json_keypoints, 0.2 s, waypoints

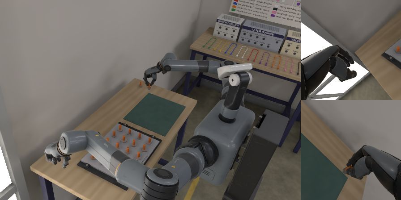R 656 -380 111, 0 -1 -100, 95 31 0, 4, tips 16 35 123, 24 56 125, 6 55 124, -13 42 57. L 522 456 187, 0 0 -100, -100 0 0, 23, tips 17 -27 124, 25 -66 125, 6 -66 124, -13 -40 66. Base. Camera -109 901 1043, 41 -71 -58, -82 -56 10
{"right": {"points": [656.4, -378.3, 230.8, 645.0, -383.3, 110.9, 667.7, -376.0, 110.8], "thumb": [16.3, 34.9, 123.3], "index": [24.3, 55.8, 125.4], "middle": [5.6, 54.7, 124.5], "ring": [-13.4, 41.6, 57.2]}, "left": {"points": [522.2, 455.5, 307.1, 500.9, 456.1, 187.1, 543.4, 456.1, 187.1], "thumb": [16.8, -27.0, 123.7], "index": [25.2, -65.9, 124.6], "middle": [5.6, -66.1, 124.2], "ring": [-13.1, -40.3, 66.5]}, "base": [0.0, 0.0, 0.000]}

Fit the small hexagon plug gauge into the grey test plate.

{"right": {"points": [635.6, -326.3, 230.7, 626.1, -330.6, 110.7, 645.1, -324.6, 110.7], "thumb": [17.5, 44.6, 120.5], "index": [23.3, 49.3, 123.0], "middle": [5.6, 50.8, 122.6], "ring": [-13.4, 42.3, 56.5]}, "left": {"points": [522.0, 455.6, 307.2, 500.8, 456.1, 187.2, 543.3, 456.2, 187.2], "thumb": [16.9, -26.9, 123.8], "index": [24.8, -66.2, 125.3], "ring": [-13.4, -40.7, 66.0]}}
